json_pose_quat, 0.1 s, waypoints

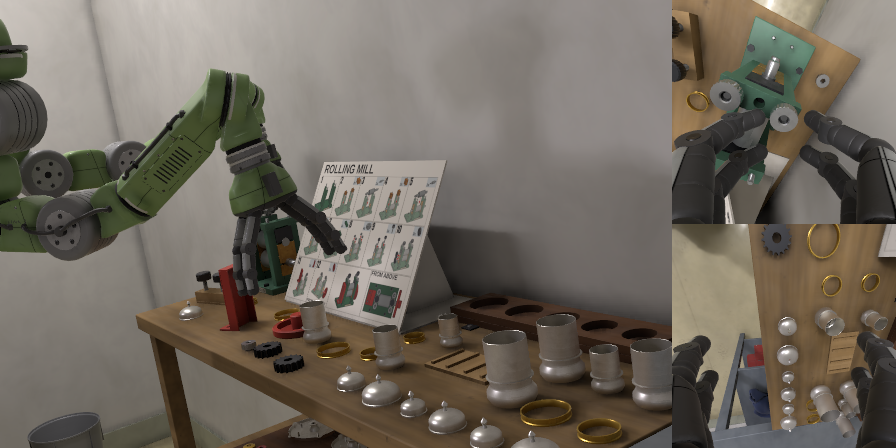R 380 -499 183, 14 -15 -98, 99 1 14, 126, tips 18 -74 147, 18 74 147, -18 74 147, -18 -74 147. L 681 179 177, 4 -9 -99, 92 40 0, 34, tips 18 25 147, 18 -25 146, -18 -23 146, -18 24 146. Base. Camera -134 -1593 430, 47 87 -16, 85 -50 -17
{"right": {"position": [0.380, -0.499, 0.183], "rotation": [0.104, 0.703, 0.704, -0.001], "gripper": 0.126, "thumb": [0.018, -0.074, 0.147], "index": [0.018, 0.074, 0.147], "middle": [-0.018, 0.074, 0.147], "ring": [-0.018, -0.074, 0.147]}, "left": {"position": [0.681, 0.179, 0.177], "rotation": [0.044, 0.548, 0.835, -0.027], "gripper": 0.034, "thumb": [0.018, 0.025, 0.147], "index": [0.018, -0.025, 0.146], "middle": [-0.018, -0.023, 0.146], "ring": [-0.018, 0.024, 0.146]}, "base": [0.000, 0.000, 0.000]}

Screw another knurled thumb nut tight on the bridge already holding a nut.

{"right": {"position": [0.380, -0.500, 0.183], "rotation": [0.104, 0.702, 0.704, -0.003]}, "left": {"position": [0.684, 0.182, 0.176], "rotation": [0.046, 0.432, 0.900, -0.022], "gripper": 0.032, "index": [0.018, -0.024, 0.146]}}
